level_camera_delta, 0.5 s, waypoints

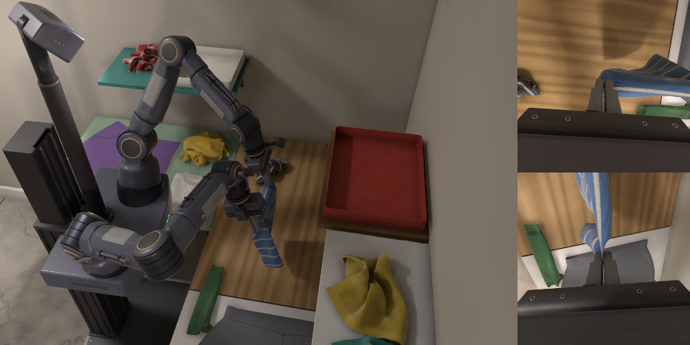R -32 1112 908, 32 95 -6, 92 -33 -20, 3. L 10 1112 1100, 30 95 -7, -22 -1 -97, 2. Base. Camera 2154, -1 70 72, 100 2 0

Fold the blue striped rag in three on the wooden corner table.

R499501502496501482502 L500501499501500500502 B500500500
